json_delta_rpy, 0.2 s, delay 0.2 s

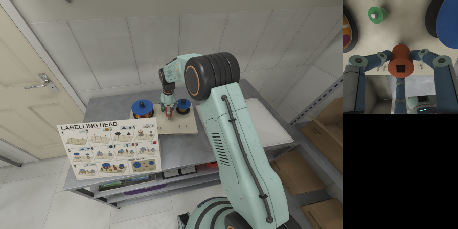R 593 95 948, 0 0 -100, -64 -77 0, 36, tips 0 -25 146, 22 13 146, -24 13 146. Base. Head -12 50. Camera 45 194 1564, 63 -14 -76, -21 -98 0

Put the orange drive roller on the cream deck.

{"arm": {"position": {"x": -0.8, "y": 0.2, "z": -4.5}, "grip": 0.15}}
